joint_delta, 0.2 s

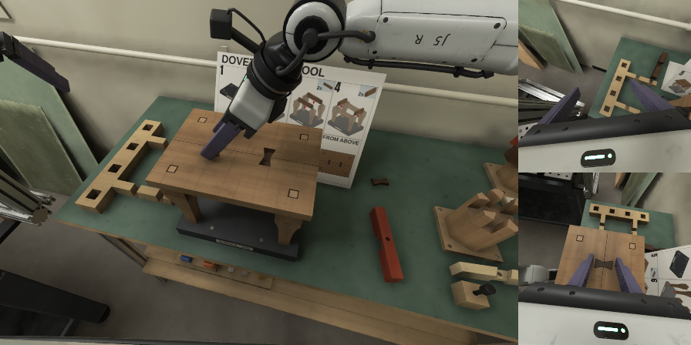R joints 99 21 -95 98 -81 52 -2, 463 97 241, 12 56 -82, 98 -21 0, 52. L joints 120 80 -103 112 -105 81 49, 512 444 312, 55 17 -82, 30 -96 0, 122. Torso joints 371. Base. Head 2 52. Camera 145 2 553, 62 2 -79, 3 -100 0

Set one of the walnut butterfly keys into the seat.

R500500500500500500500508 B500500500
